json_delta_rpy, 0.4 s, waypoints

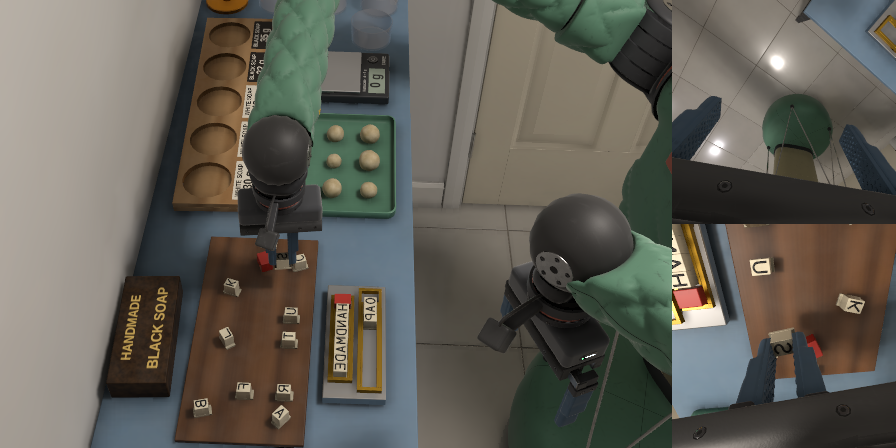R 761 -135 81, 1 0 -100, 96 -27 1, 17. L 595 241 251, 0 0 -100, 0 -100 0, 110. Camera 974 611 1038, -24 -61 -76, -93 36 1

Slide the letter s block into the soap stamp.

{"right": {"position": {"x": -90.7, "y": 60.1, "z": -0.4}, "rotation": {"roll": 0.4, "pitch": 0.4, "yaw": -6.2}, "grip": 0.00}, "left": {"position": {"x": 0.2, "y": 0.0, "z": -0.4}}}
